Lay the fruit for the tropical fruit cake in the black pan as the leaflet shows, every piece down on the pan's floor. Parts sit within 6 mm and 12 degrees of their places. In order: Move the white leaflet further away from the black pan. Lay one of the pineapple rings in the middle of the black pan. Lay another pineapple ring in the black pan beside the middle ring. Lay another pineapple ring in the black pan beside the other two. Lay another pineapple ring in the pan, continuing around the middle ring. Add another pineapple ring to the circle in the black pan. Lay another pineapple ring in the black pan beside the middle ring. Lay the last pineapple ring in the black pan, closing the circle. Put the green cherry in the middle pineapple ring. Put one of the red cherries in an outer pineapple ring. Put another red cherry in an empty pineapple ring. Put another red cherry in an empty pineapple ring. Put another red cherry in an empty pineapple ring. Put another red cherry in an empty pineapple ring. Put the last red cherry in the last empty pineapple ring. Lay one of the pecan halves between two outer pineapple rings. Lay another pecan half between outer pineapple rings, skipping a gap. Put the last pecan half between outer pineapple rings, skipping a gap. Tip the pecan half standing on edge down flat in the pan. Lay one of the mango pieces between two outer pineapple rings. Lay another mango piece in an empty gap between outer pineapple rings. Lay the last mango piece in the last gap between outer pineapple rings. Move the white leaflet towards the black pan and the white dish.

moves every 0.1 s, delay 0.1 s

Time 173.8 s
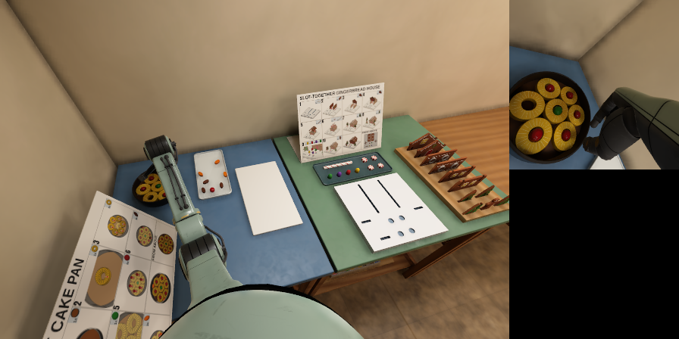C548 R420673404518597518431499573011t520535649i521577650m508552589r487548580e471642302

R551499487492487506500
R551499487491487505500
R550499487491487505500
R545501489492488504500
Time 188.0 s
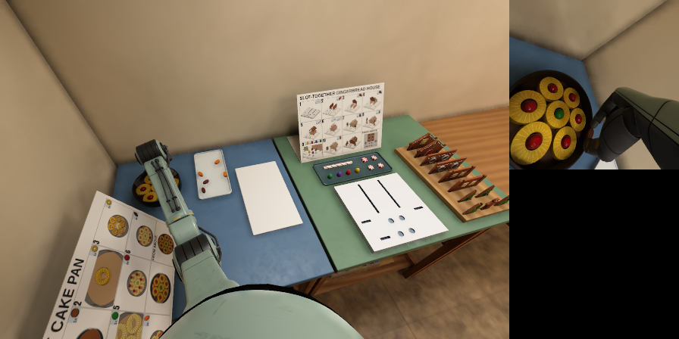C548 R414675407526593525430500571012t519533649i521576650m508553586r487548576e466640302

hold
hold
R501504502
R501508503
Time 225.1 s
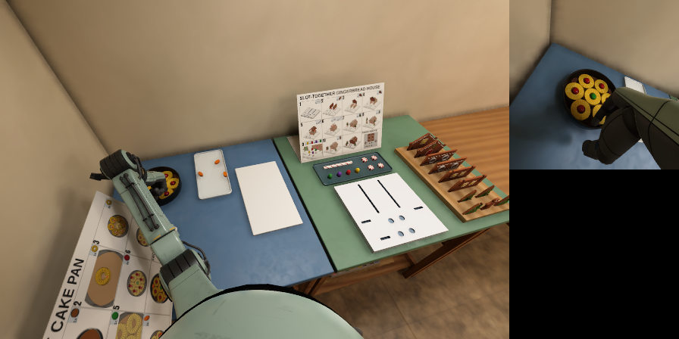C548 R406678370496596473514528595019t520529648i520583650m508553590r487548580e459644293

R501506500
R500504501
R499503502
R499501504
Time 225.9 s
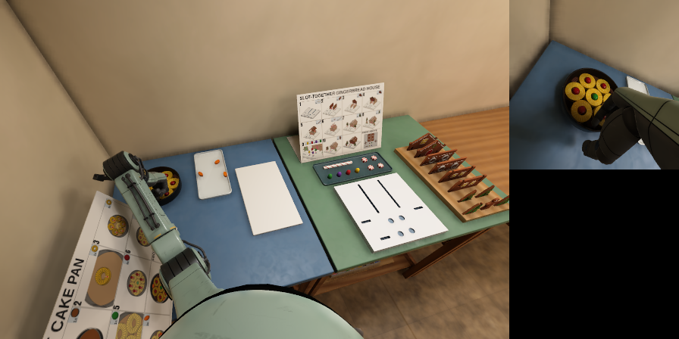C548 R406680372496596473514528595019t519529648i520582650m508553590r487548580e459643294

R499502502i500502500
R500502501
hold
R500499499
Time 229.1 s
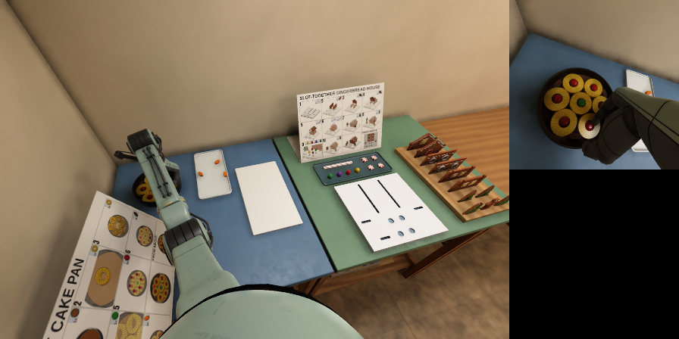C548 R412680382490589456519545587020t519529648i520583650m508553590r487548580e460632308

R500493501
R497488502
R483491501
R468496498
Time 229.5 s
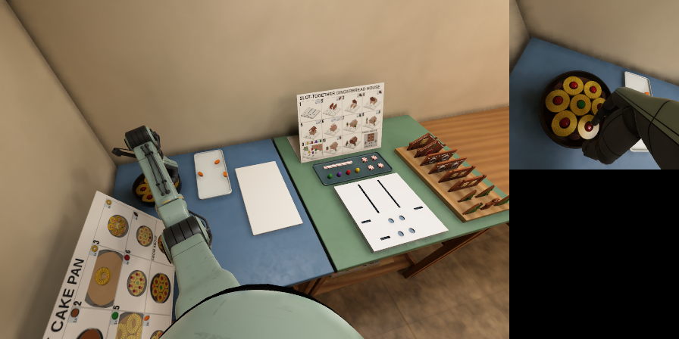C548 R412677383490589456519545587020t519529648i520583650m508553590r487548580e460631309

R461499496
R463502495
R477507496
R492511498
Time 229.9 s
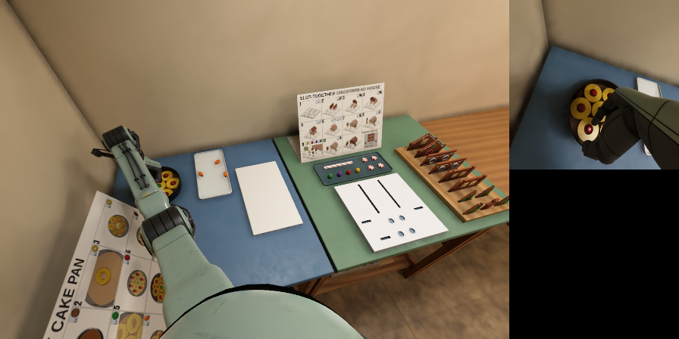C548 R395677381491589455519546587020t520529648i520583650m508553590r487548580e451622311

R500508498
R503502496
R502500495
R502501496
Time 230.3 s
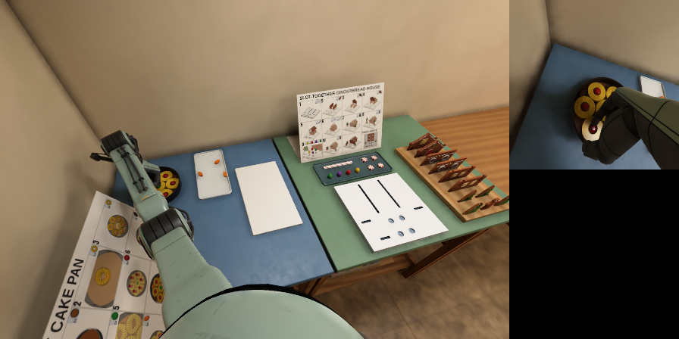C548 R395680380490589456519546587020t520529648i520583650m508553590r487548580e450623309

R502500497
hold
R501500499
R500499499
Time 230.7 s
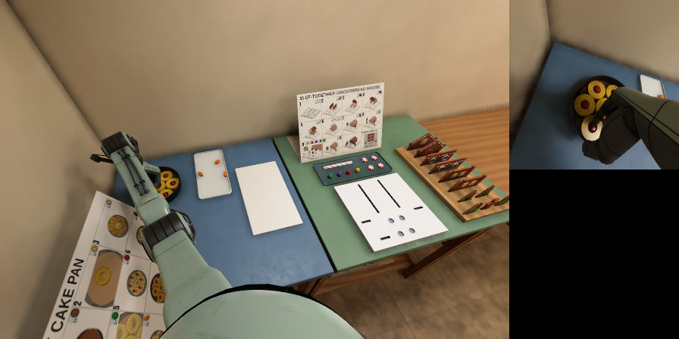C548 R395680379490589456519545587020t520529648i520583650m508553590r487548580e451625308

R500494501
R503487505
R515482514
R528482522
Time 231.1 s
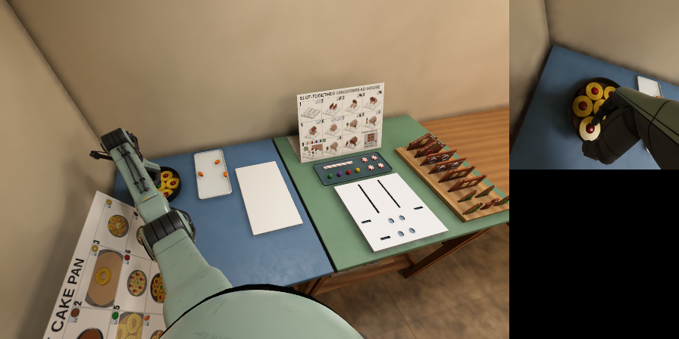C548 R397676380490589456519545587020t520529648i520583650m508553590r487548580e451624309

R537488527
R536495527
R522498517
hold
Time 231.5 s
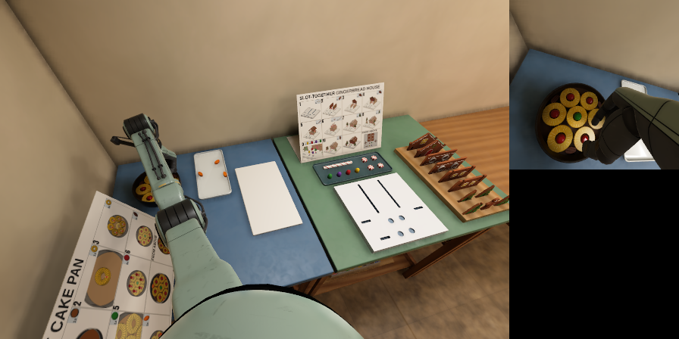C548 R411672391490589455519546587020t520529648i520583650m508553590r487548580e457622315

hold
hold
hold
hold
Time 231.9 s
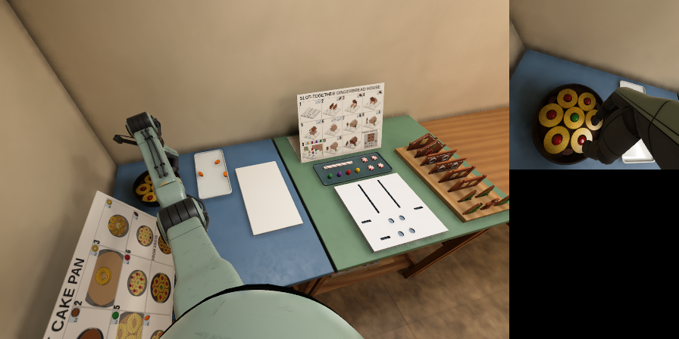C548 R412671392490589455519546587020t520529648i520583650m508553590r487548580e458621316

hold
R509500506503503500500
R519500513505507500500
R529500519508510500500
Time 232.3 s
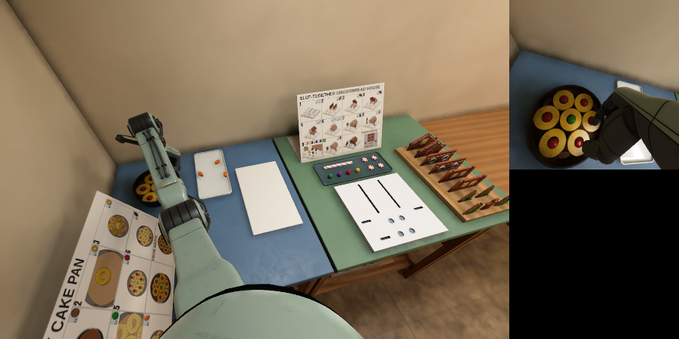C548 R415671394489590459522543588020t520529648i520583650m508553590r487548580e459622316

R536501523510511499500
R539501525510512499500
R539500527511513498500
R540500527512514497500
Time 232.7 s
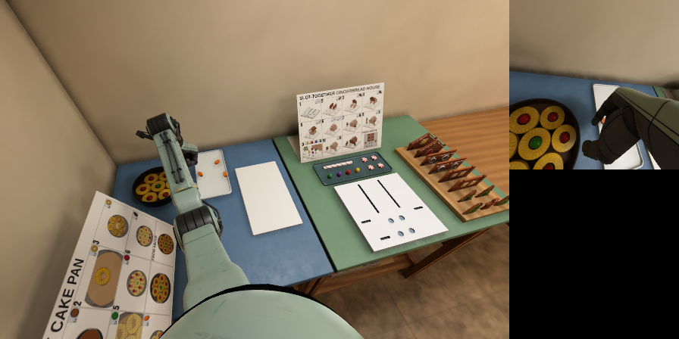C548 R428672403484595472536532588020t520529648i520583650m508553590r487548580e466628315

R540501527511513497500
R540501528511513497500
R540502527511513496500
R536503524510512495500
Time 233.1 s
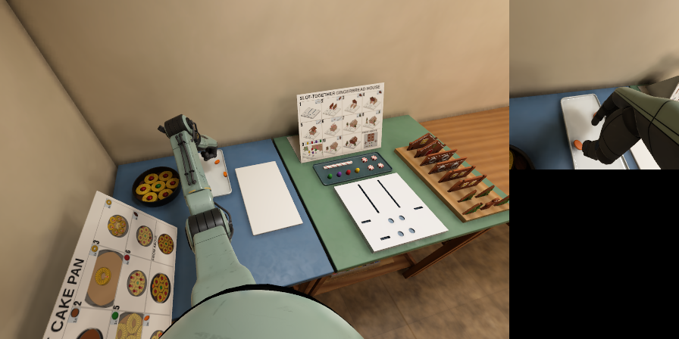C548 R446672416484598492554516582020t520529648i520583650m508553590r487548580e472631315

R530505521509510496500
R521508515507507497500
R513511509504504498500
R505508504502502498500
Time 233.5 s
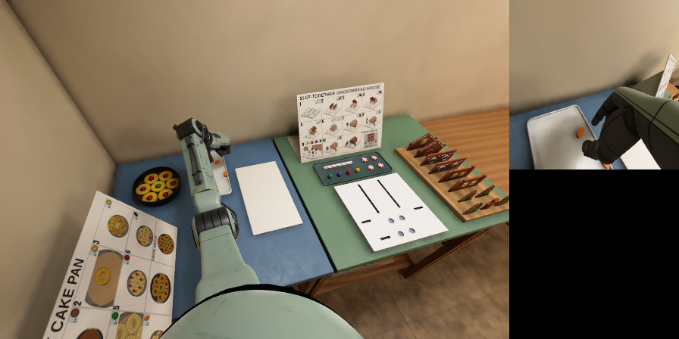C548 R460675426490599507567502574020t520529648i520583650m508553590r487548580e476631316

R501503501501501499500
hold
hold
hold
R495507506
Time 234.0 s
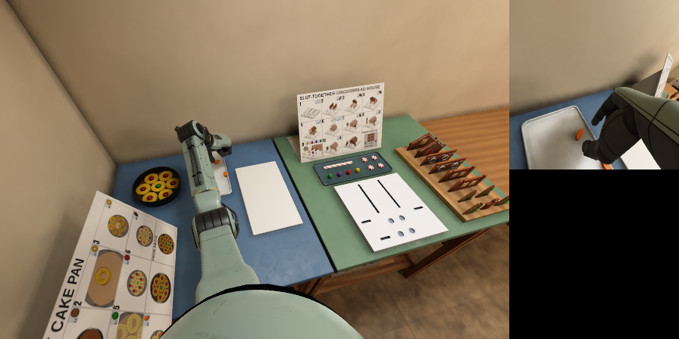C548 R461676427491599508568500573020t520529648i520583650m508553590r487548580e476631316

R490514512
R493517510
R498516503
R500511500
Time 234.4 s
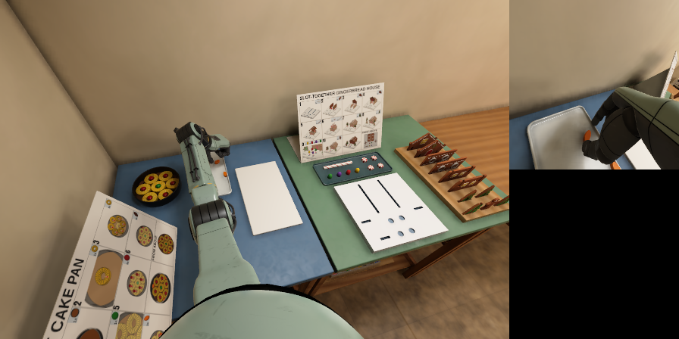C548 R459682431491599508568500573020t520529648i520583650m508553590r487548580e474626319

R500507500
hold
R500501500
hold
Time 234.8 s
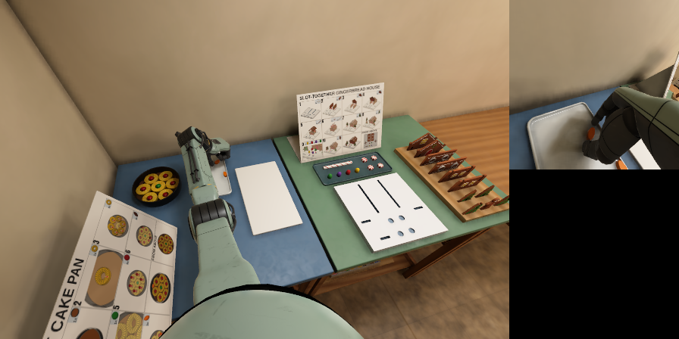C548 R458685431491599508568500573020t520529648i520583650m508553590r487548580e474626320

hold
Rt500501500i500499500
Rt500504500i500496500
Rt500504500
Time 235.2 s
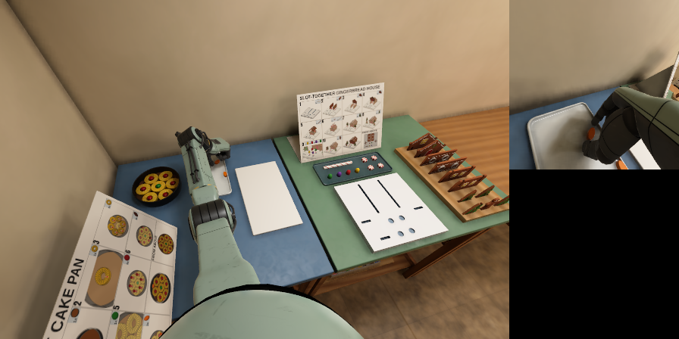C548 R458685431491599508568500573020t520529648i520583650m508553590r487548580e474627319

Rt500504500i500496500
Rt500504500i500496500
Ri500496500
Rt500501500i500498500
Rt500502499i500497499m500500499r500500498
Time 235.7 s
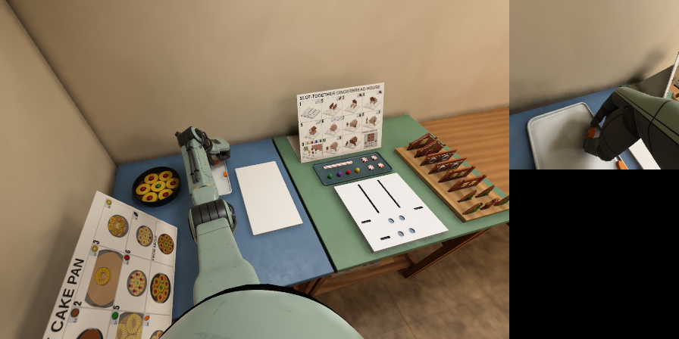C548 R458685431491599508568500573012t520534649i520578650m508553590r487548580e474627319

R500499500t500503499m500500496r500500496
R500494500t500504499i501496499
R499488499500499500500m500500496r500500497
R497482496499498499500m500500496r500501497
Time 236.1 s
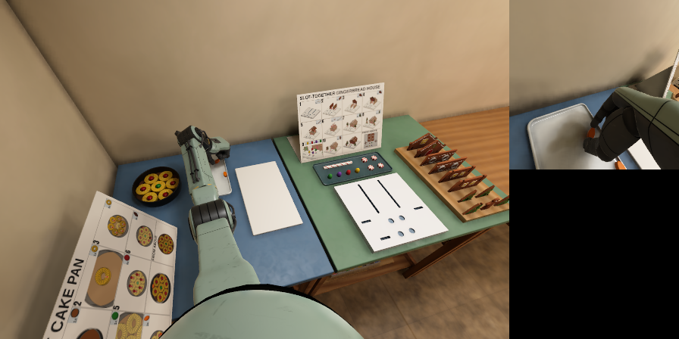C548 R458683431491599508568500573011t520534648i521577650m508553586r487548576e474627319

R493480493498496497500
R484483485497494496500
R475489476496492495500
R468493469495490494500
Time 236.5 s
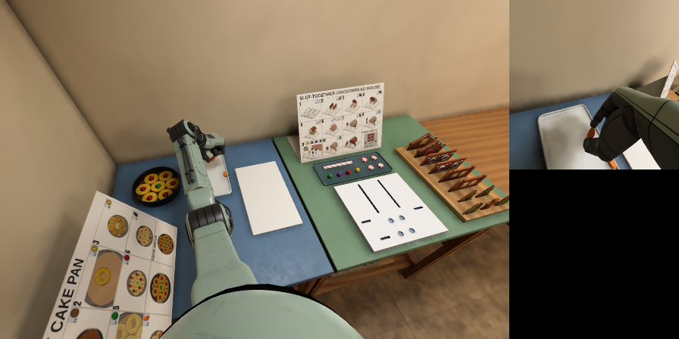C548 R455676427494600505564500577011t520534648i521577650m508553583r487549574e472628317

R464494466494489493500
R462495464494488492500
R462495464495488492500
R463495464495488491500
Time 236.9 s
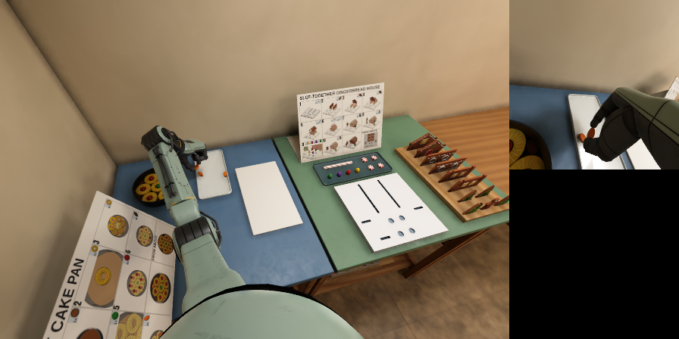C548 R438673410506600497548500588011t520534648i521577650m508553583r487549574e465633310

R463496464495488491500
R465498467496489492500
R471502472497490493500
R480507480498493495500
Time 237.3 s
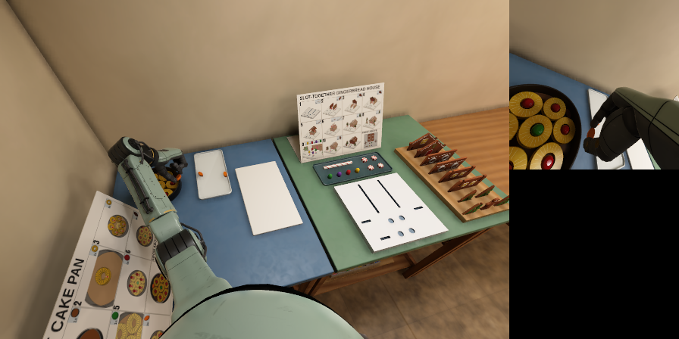C548 R423671395519598494532499595011t520534648i521577650m508553583r487549574e457635302

R489511488498496497500
R495508495
hold
hold
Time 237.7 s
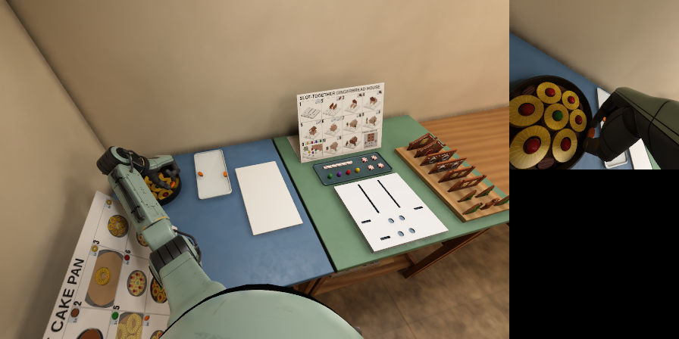C548 R418675390524597493527500596011t520534648i521577650m508553583r487549574e454636299

hold
Rt501504500r500500499
hold
hold
hold
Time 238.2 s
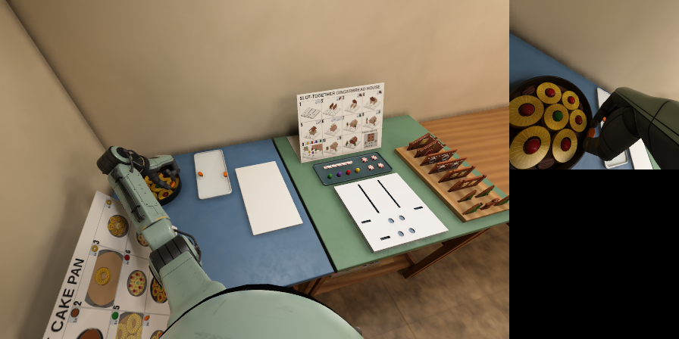C548 R418675391523597493527500596011t520535649i521577650m508553583r487549573e454636299

R500503500
R500507501500499500500
R500510500
R500509500
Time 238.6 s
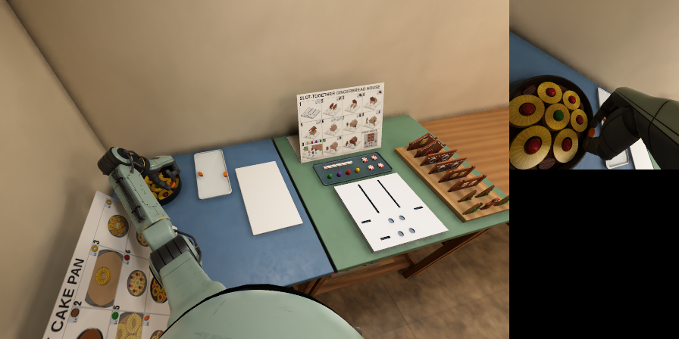C548 R418676391523597493526500597011t520535649i521577650m508553583r487549573e454637299

R500508500
R501508500
R503507499
R504505499
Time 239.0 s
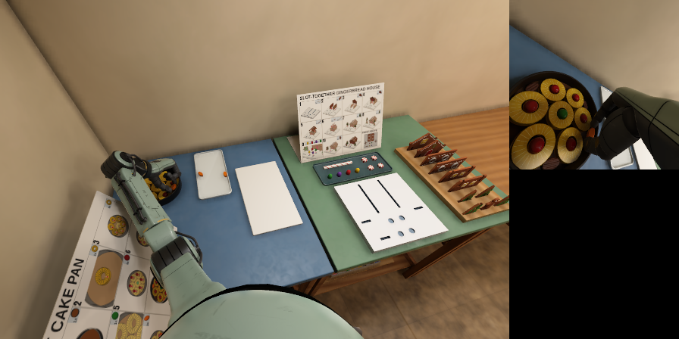C548 R418680391523597493526500597011t520535649i521577650m508553583r487549573e455637298

R503504499
R502503499
R501501500
hold
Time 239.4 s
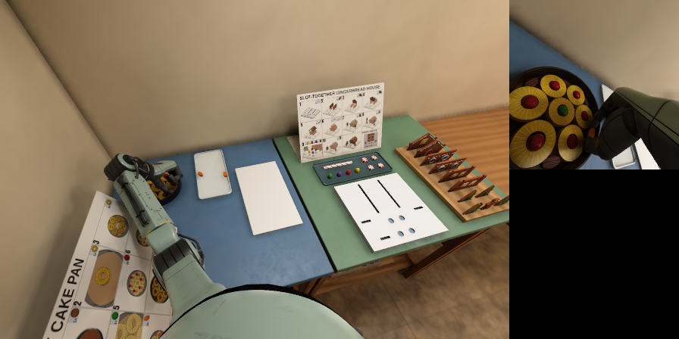C548 R420682390523597493526500597011t520535649i521577650m508553583r487549573e456639298

hold
hold
Rt501502500i500499500
Rt499500500i500499500
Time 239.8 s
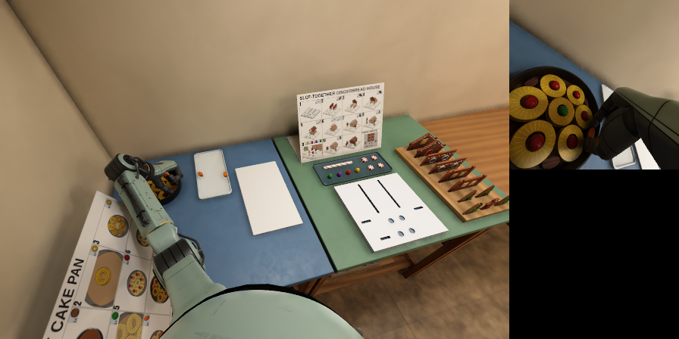C548 R420682390523597493526500597011t520535649i521577650m508553583r487549573e456639298

Rt500499500i500501500
hold
Rt500499500i500501500
Rt500498500i500502500
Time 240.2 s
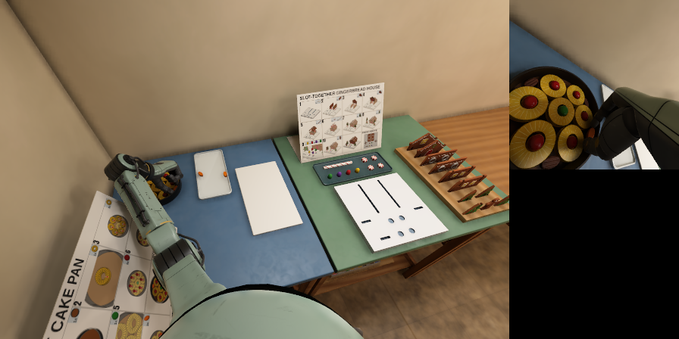C548 R420682390523597493526500597013t520533649i521578650m508553583r487549573e456639298

Rt500497500m500500501r500500501
Rt500497500
Rt500497500
hold
R500497500
R500491500t499498500
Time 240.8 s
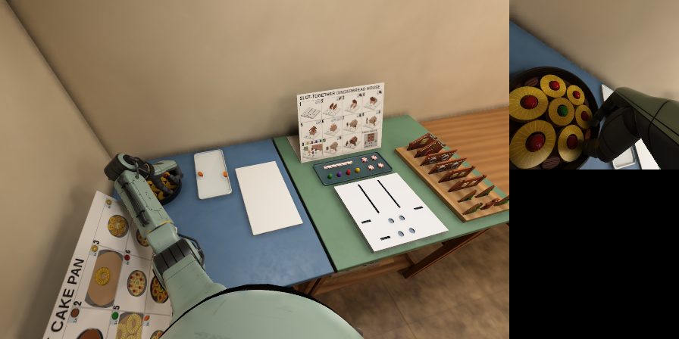C548 R420682390523597493526500597017t521530649i521580650m508553584r487549574e456638298

R503484501501498501500t499499500
R508480502501496502500t499500500
R519483506500493503500
R530489512500491504500t499501500i499500500m500500502r500499503
